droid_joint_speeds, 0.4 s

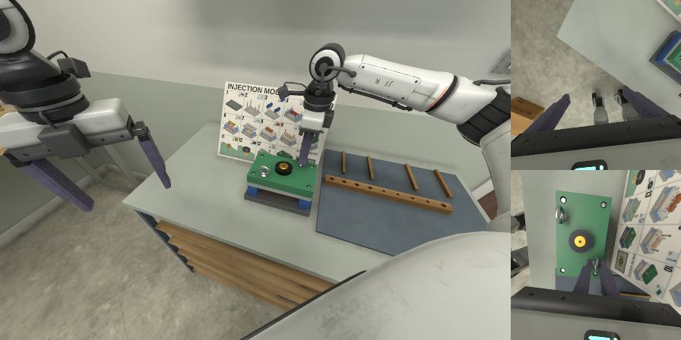R joints 95 61 -85 100 -86 98 -6, 458 -329 141, 0 0 -100, 72 -70 0, 20. L joints 108 31 -88 98 108 -99 69, 436 115 223, 0 0 -100, 0 -100 0, 128. Torso joints 377. Base. Camera 145 -32 489, 65 -28 -70, -39 -92 0

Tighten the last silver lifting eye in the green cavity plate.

[0.17, -0.05, 0.12, -0.02, 0.14, 0.24, 0.06, 0.54, 0.00, 0.00, 0.00, 0.00, 0.00, 0.00, 0.00, 0.00, 0.000, 0.000, 0.000, 0.000]
